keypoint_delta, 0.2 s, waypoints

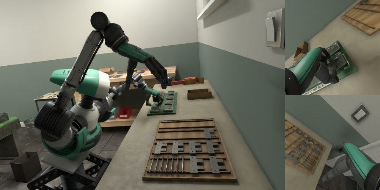R -8 130 625, -1 100 0, 98 1 -20, 96, tips 15 -12 123, 21 106 124, 4 106 125, -13 107 122, -28 104 102. L 29 414 1287, 1 100 -5, -98 2 18, 25, tips 17 -19 106, 16 -75 107, 6 -44 64, -10 -41 58, -22 -41 52. Base. Camera 1304, -3 25 97, 99 13 0

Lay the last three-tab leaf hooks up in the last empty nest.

R500500500 L500501501514499497484500503t499496499i500503499m500500500r500501501l500500500 B500500500
